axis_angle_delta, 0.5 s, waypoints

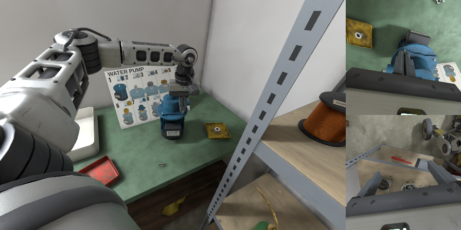R 13 -457 46, 0 0 -100, 0 100 0, 110. L 492 313 183, 0 0 -100, -66 75 0, 2. Base. Head 39 39. Camera 107 54 520, 60 49 -63, 63 -78 0

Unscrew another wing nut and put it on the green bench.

right position: 0.1 0.0 0.0
left position: 0.0 0.1 0.1; rotation: 0.00 0.00 1.00 68.5; gripper: 0.0
base: 0.0 0.0 0.0
head: -0.4 -0.1
